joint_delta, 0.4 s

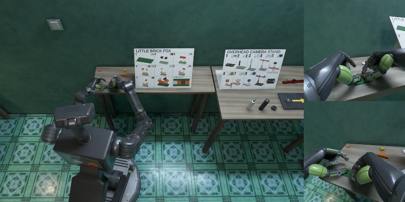R joints 48 10 -35 88 50 -67 45, 559 70 799, -14 69 -71, 97 22 3, 3, tips 16 34 124, 16 61 125, 7 44 65, -10 42 58, -21 41 52. L joints 19 11 -11 119 15 -56 43, 562 110 815, 54 -56 -63, -84 -27 -47, 14, tips 16 -27 124, 15 -69 126, 6 -43 74, -10 -40 66, -21 -39 59. Torso joints 221. Base. Camera -354 -431 2108, 54 10 -84, 19 -98 0

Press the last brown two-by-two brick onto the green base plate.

R497501500500500503497497t500505499i501494498m500500500r500500500l500500500 L499500499497499502499506t495506501i500499501m500500500r500499500l500500500 B500500500
